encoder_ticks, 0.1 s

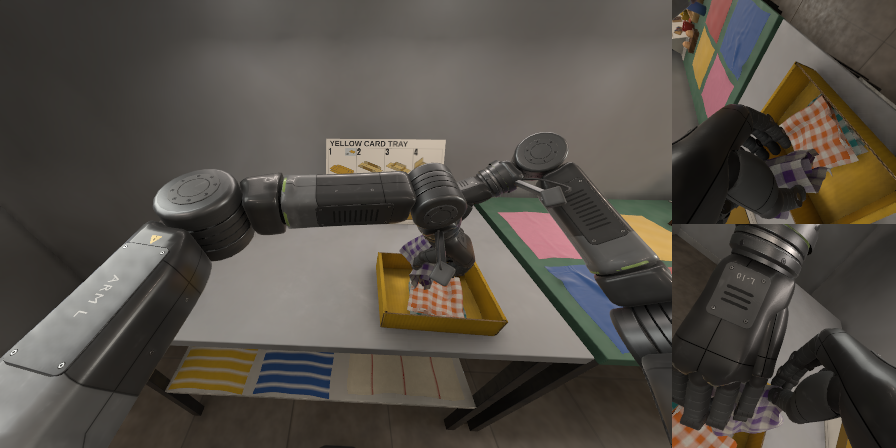R joints 73 43 -41 83 109 -91 -49, 503 -196 1037, 1 20 -98, 4 98 20, 0, tips 18 40 124, 21 54 126, 8 49 126, -13 47 122, -28 49 109. L joints 103 -4 -89 82 84 -64 -11, 440 -188 991, 35 18 -92, 4 98 21, 44, tips 15 -17 125, 21 -76 125, 4 -77 125, -12 -76 122, -27 -79 109. Torso joints 258. Base. Head 2 34. Camera 117 1 1360, 79 3 -62, 4 -100 0
2877,2542,1584,2994,3285,1012,1495,0,18,40,124,21,54,126,8,49,126,-13,47,122,-28,49,109,3217,2002,1039,2986,3002,1315,1924,44,15,-17,125,21,-76,125,4,-77,125,-12,-76,122,-27,-79,109,258,0,0,2048,2072,2435

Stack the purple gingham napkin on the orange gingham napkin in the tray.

2876,2542,1584,2994,3285,1012,1495,0,20,75,105,19,33,116,5,38,120,-13,47,122,-28,50,109,3211,2005,1035,2988,2997,1319,1923,45,15,-17,125,21,-76,125,5,-76,125,-12,-76,122,-27,-79,109,258,0,0,2048,2070,2435
